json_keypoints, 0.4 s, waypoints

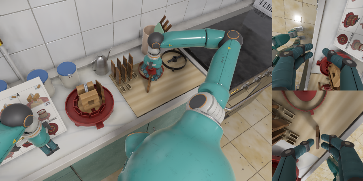R 351 -395 138, -2 -1 -100, -95 -32 3, 16, tips 0 -17 146, 12 16 146, -12 16 146. L 399 166 222, 2 -9 -100, 98 -19 4, 22, tips 0 20 145, 12 -19 147, -12 -19 146. Base. Camera 27 196 924, 33 -48 -81, -77 -63 6
{"right": {"points": [353.8, -394.1, 257.6, 367.8, -389.1, 137.2, 333.9, -400.5, 138.1], "thumb": [0.0, -16.9, 145.7], "index": [11.5, 16.1, 146.3], "middle": [-11.5, 15.9, 146.4]}, "left": {"points": [396.7, 176.5, 341.4, 420.1, 162.3, 222.7, 378.8, 170.2, 221.0], "thumb": [0.0, 20.2, 145.3], "index": [11.5, -19.0, 146.5], "middle": [-11.5, -18.9, 146.4]}, "base": [0.0, 0.0, 0.000]}

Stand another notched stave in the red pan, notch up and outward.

{"right": {"points": [353.8, -393.9, 255.6, 363.5, -390.4, 135.3, 338.3, -398.9, 135.9], "thumb": [0.0, -11.9, 145.7], "index": [11.5, 12.1, 146.3], "middle": [-11.5, 10.9, 146.4]}, "left": {"points": [396.8, 176.6, 341.2, 420.3, 162.4, 222.5, 378.7, 170.4, 220.9], "thumb": [0.0, 20.3, 145.4], "index": [11.5, -19.4, 146.6], "middle": [-11.5, -19.3, 146.5]}}
